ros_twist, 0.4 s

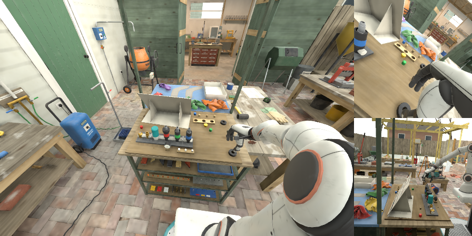R 532 -130 110, 3 1 -100, 99 12 3, 62, tips 21 25 177, 33 108 178, 9 108 178, -14 57 94, -30 55 84. Base. Head 6 40. Camera 25 166 712, 76 9 -64, 11 -99 0

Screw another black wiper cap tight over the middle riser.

twist: {linear: {x: -0.007, y: -0.065, z: -0.087}, angular: {x: 0.01, y: 0.00, z: 0.10}}
gripper: {position: 0.062}
thumb: {thumb_x: 0.000, thumb_y: 0.000, thumb_z: 0.000}
index: {index_x: 0.000, index_y: 0.000, index_z: 0.000}
middle: {middle_x: 0.000, middle_y: 0.000, middle_z: 0.000}
ring: {ring_x: 0.000, ring_y: 0.000, ring_z: 0.000}
little: {little_x: 0.000, little_y: 0.000, little_z: 0.000}
cmd_vel: {linear: {x: 0.000, y: 0.000}, angular: {z: 0.000}}
head: {pan: 0.00, tilt: 0.00}
